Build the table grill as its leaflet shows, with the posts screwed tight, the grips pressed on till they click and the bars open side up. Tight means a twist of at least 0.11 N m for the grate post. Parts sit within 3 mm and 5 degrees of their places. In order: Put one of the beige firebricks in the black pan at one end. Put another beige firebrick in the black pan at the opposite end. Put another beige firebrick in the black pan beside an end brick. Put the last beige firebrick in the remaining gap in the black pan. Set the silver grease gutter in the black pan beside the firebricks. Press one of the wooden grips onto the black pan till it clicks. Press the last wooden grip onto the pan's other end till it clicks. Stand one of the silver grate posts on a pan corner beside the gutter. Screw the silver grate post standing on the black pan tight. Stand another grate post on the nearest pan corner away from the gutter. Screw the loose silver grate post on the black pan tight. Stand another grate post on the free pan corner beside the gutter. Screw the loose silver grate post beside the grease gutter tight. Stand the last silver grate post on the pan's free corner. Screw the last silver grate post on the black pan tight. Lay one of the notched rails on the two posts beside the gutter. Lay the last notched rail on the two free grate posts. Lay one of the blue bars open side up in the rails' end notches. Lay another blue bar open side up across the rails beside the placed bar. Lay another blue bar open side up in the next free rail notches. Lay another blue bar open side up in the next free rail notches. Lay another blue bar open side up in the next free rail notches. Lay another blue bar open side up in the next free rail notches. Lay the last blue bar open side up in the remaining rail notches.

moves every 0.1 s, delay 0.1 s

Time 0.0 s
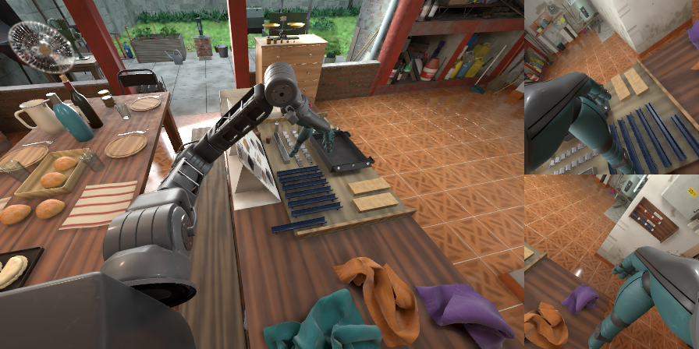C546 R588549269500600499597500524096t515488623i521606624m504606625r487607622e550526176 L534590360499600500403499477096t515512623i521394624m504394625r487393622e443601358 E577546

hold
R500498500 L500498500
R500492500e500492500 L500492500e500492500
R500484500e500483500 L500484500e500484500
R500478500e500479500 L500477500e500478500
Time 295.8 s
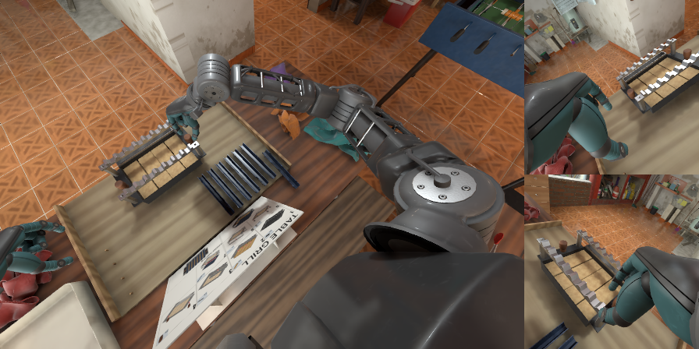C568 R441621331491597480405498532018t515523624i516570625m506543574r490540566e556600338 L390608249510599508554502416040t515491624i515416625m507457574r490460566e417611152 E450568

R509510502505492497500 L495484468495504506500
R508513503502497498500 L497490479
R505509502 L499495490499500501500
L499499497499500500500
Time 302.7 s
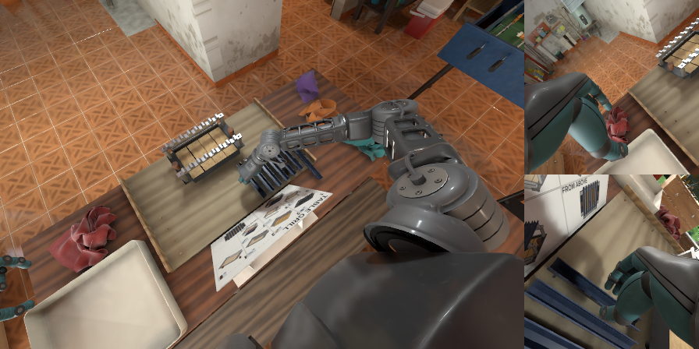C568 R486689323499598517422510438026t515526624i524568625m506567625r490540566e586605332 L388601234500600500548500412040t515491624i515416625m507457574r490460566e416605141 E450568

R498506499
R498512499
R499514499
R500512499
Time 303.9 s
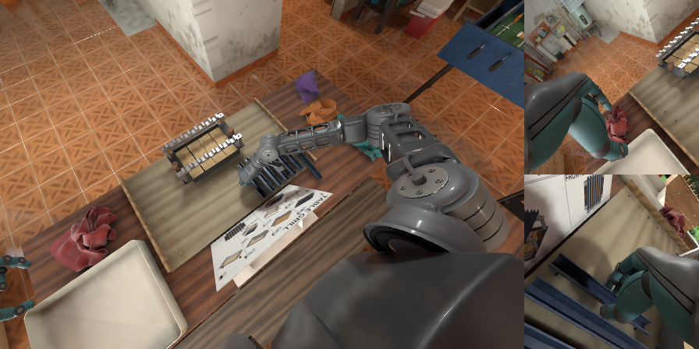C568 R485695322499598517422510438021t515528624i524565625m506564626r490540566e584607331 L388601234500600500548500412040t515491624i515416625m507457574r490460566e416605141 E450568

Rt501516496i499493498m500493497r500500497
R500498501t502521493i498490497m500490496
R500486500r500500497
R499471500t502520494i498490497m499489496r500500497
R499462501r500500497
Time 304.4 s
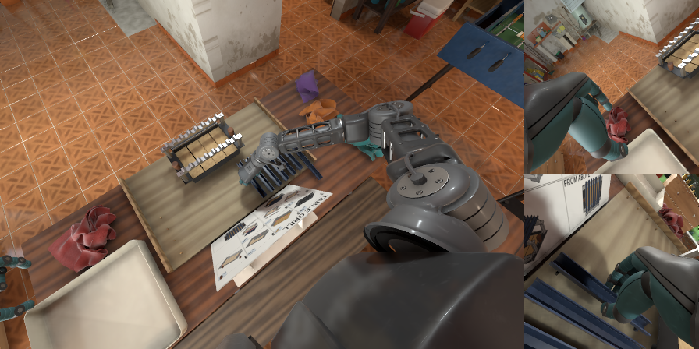C568 R485689322499598517422510438018t516531624i523564625m506564625r490540562e585604332 L388601234500600500548500412040t515491624i515416625m507457574r490460566e416605142 E450568

R500458500i499489497r500500497
R500457500
R499457500t501519493m500489495r500501497
R498457501
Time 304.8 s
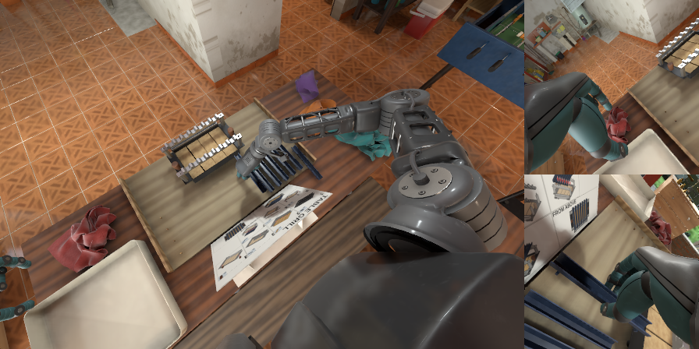C568 R485671322499598518422510438018t516531624i524564625m506563625r490541559e589597335 L388601234500600500548500412040t515491624i515416625m507457574r490460566e416605141 E450568

R497457504
R495459508r500501498
R492460512
R488463519
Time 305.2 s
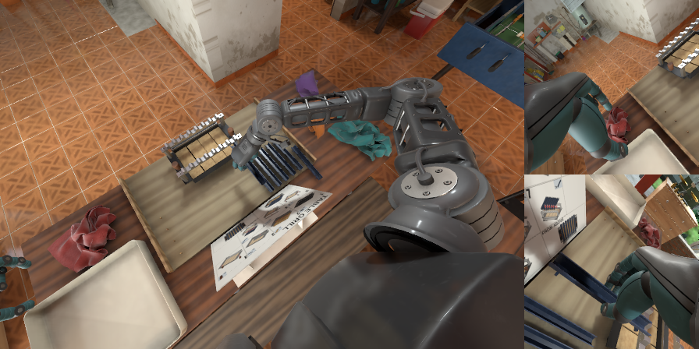C568 R483653325499598518422511438018t516530624i524563625m506563625r490542556e589591337 L388601234500600500548500412040t515491624i515416625m507457574r490460566e416605142 E450568

R483467526
R478475532
R475482538
R474490541
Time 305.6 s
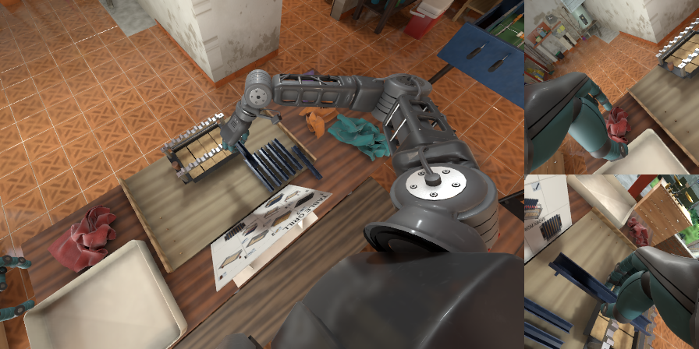C568 R475642337500598517423511438018t515530624i524563625m506563625r490542556e583592339 L388601234500600500548500412040t515491624i515416625m507457574r490460566e416605142 E450568

R473496542e466505505
R473503542500500500500
R473507542
R476515537
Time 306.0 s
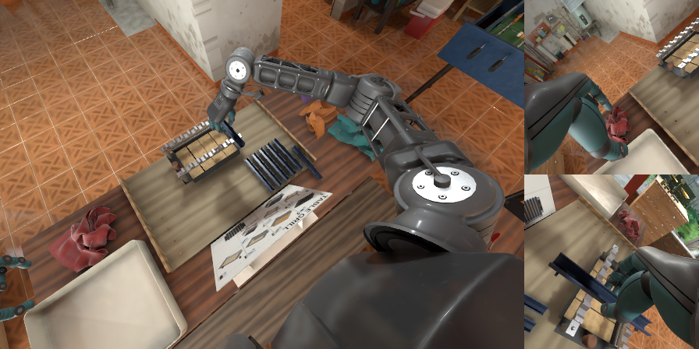C568 R463641355500599517423510437018t515530624i524563625m506563625r490542556e568595340 L388601234500600500548500412040t515491624i515416625m507457574r490460566e416605141 E450568

R480521531
R485527524
R489531517
R494531509
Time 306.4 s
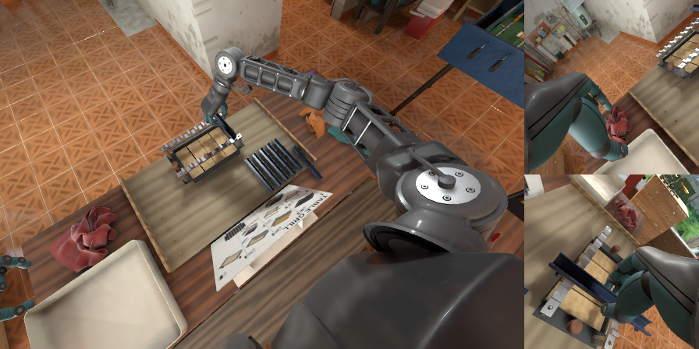C568 R455651368500599517423510437018t515530624i524563625m506563625r490542556e553598339 L388601234500600500548500412040t515491624i515416625m507457574r490460566e416605142 E450568

R498526504
R500515502
hold
hold
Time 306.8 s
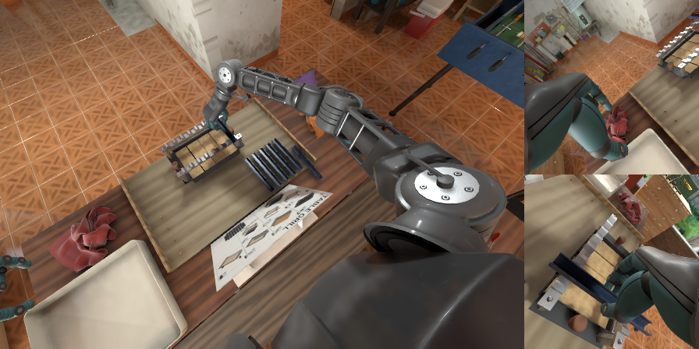C568 R454660369500599517423511438018t515530624i524563625m506563625r490542556e548601337 L388601234500600500548500412040t515491624i515416625m507457574r490460566e416605142 E450568

hold
hold
hold
R500501500499500502500
R501503501498499503500
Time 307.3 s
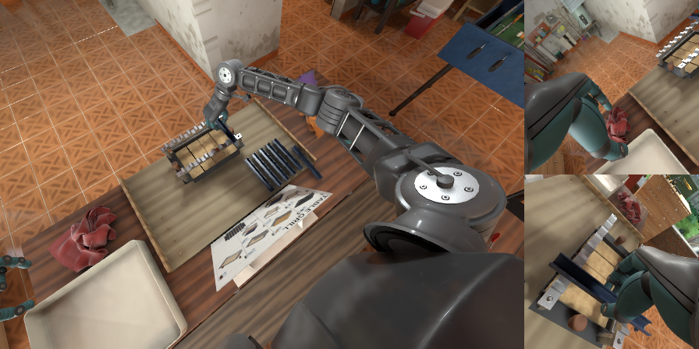C568 R454660369499598517423510438018t515530624i524563625m506563625r490542556e548601337 L388601234500600500548500412040t515491624i515416625m507457574r490460566e416605142 E450568

R501506501498499502500
R500509500
R499510499
R500510500t502515496i498492498m499492497r500501500
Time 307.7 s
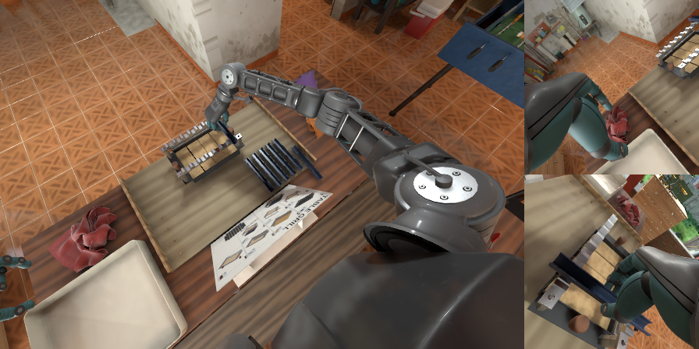C568 R454664369496599515423507437018t515530624i524563625m506563625r490542556e548603336 L388601234500600500548500412040t515491624i515416625m507457574r490460566e416605142 E450568

R499505500t501505499i499497499m500497499
R498501499t500499500i500501500m500501500r500499500
Rt500497500i501503500m500503500r500499500
hold
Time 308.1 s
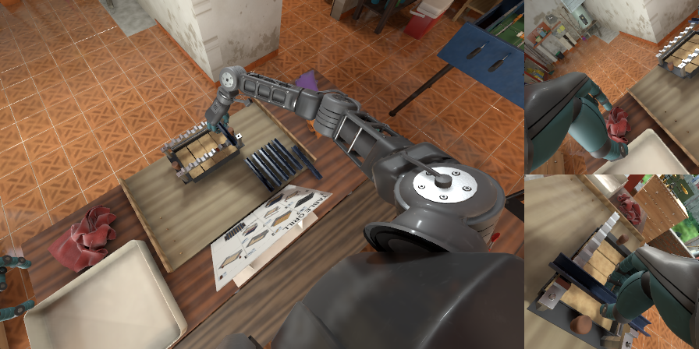C568 R453666369497599515423507437021t516528624i524564625m506564626r490542556e547604335 L388601234500600500548500412040t515491624i515416625m507457574r490460566e416605142 E450568

Rm500502500
Ri500501500
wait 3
R501500500
hold
Rm500501500r500500502
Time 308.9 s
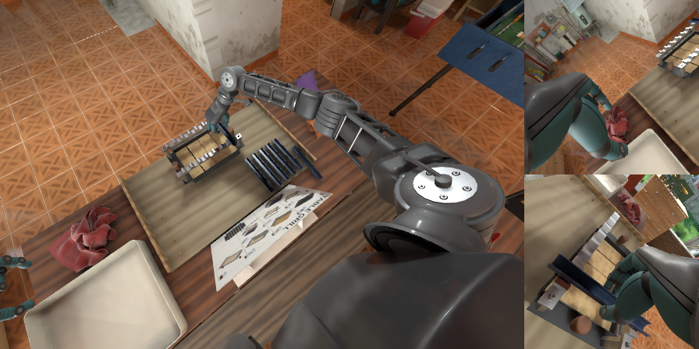C568 R453666369497599515423507437025t516526624i524567625m506567626r490542556e547604336 L388601234500600500548500412040t515491624i515416625m507457574r490460566e416605141 E450568

Rr500499505
Rr500499506
R500493500t499500500r500499506
R500479500r500499505
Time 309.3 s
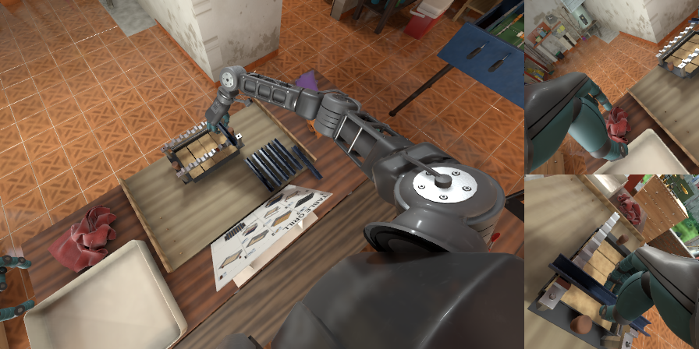C568 R454665369497599515423507437025t516527624i524567625m506567626r490541561e548603336 L388601234500600500548500412040t515491624i515416625m507457574r490460566e416605142 E450568

R504469496t500499500i499501500e514488508
R512469487t500499500r500500502
R523478477
R530490468500500499500
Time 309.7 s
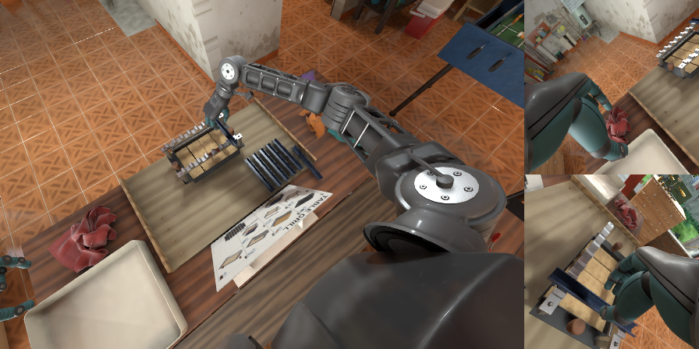C568 R457653365496599516423507437027t515526624i523568625m506567626r490540566e559599339 L388601234500600500548500412040t515491624i515416625m507457574r490460566e416605141 E450568

R534498464
R535500463500500499500
R535500464
R535500464500501499500
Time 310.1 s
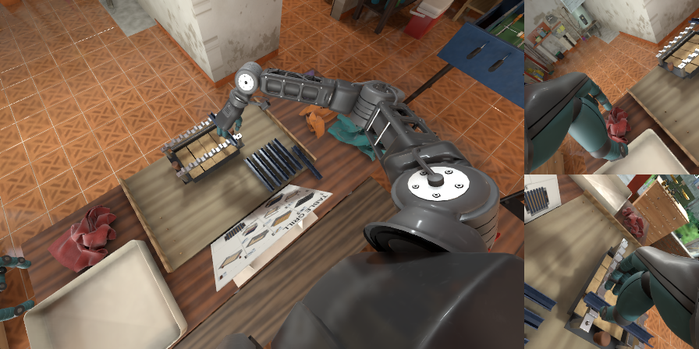C568 R470652352498599516423509437027t515526624i523568625m506567626r490540566e574597339 L388601234500600500548500412040t515491624i515416625m507457574r490460566e416605142 E450568

R536501463e540476496
R535501463500500499500
R531507468
R523519476
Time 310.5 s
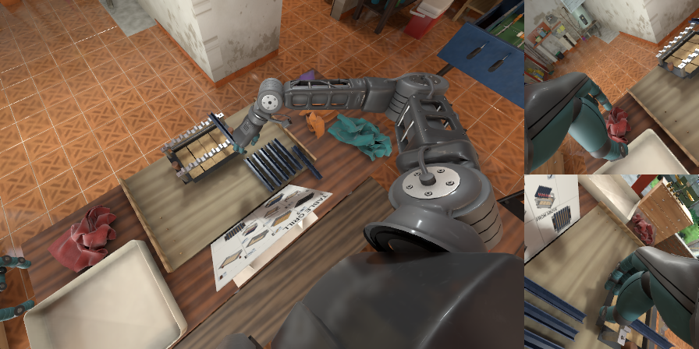C568 R486652336499598517422510438027t515526624i523568625m506567626r490540566e592588337 L388601234500600500548500412040t515491624i515416625m507457574r490460566e416605141 E450568

R514529485500500500500
R506535494
R501538499
R500539500
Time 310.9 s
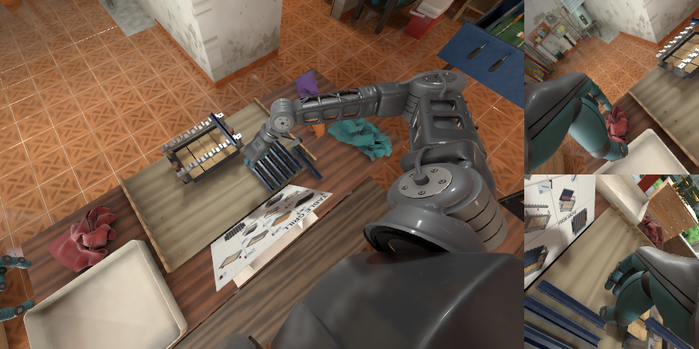C568 R493663329499598517422510438027t515526624i523568625m506567626r490540566e596587335 L388601234500600500548500412040t515491624i515416625m507457574r490460566e416605142 E450568

R500538500
R500538500
R500535501
R501531500
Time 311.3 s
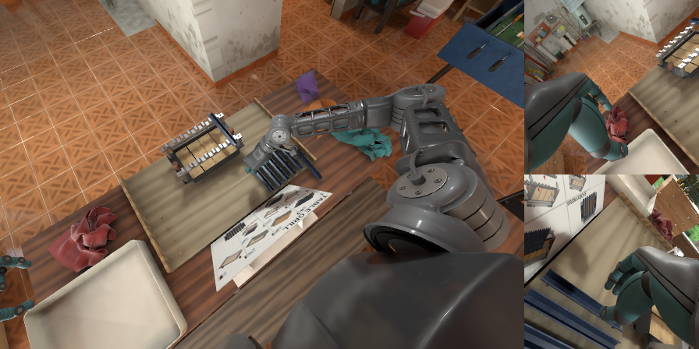C568 R493682329499599517422510438027t515526624i523568625m506567626r490540566e592597333 L388601234500600500548500412040t515491624i515416625m507457574r490460566e416605142 E450568

R500521500
R500509500
hold
hold
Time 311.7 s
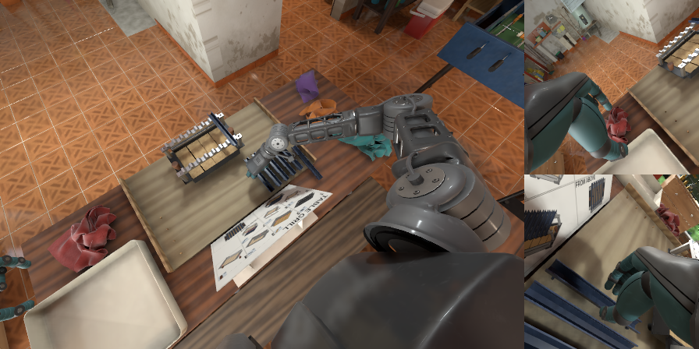C568 R493689329499599517422510438027t515526624i523568625m506567626r490540566e591600332 L388601234500600500548500412040t515491624i515416625m507457574r490460566e416605142 E450568

hold
R500506500
R499512500500500499500
R499514499
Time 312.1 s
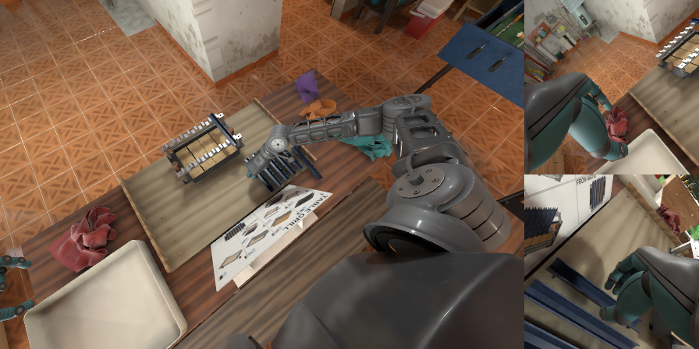C568 R493692329500599517422511438027t515526624i523568625m506567626r490540566e590602332 L388601234500600500548500412040t515491624i515416625m507457574r490460566e416605142 E450568

R499512500
R501507500
hold
R500500500
